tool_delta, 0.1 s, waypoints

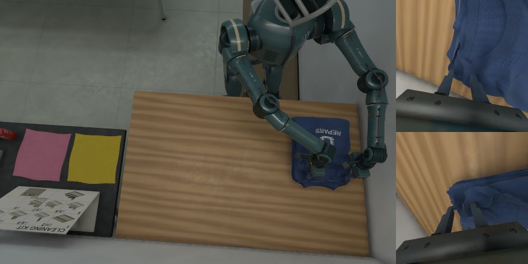R 510 1135 62, 6 95 -30, 8 29 95, 38. L 701 1152 57, 0 96 -29, 7 29 95, 38. Base. Camera 2018, -1 98 22, 100 1 0

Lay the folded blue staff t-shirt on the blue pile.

R508512519496501500500 L500504522494501500500 B500500500
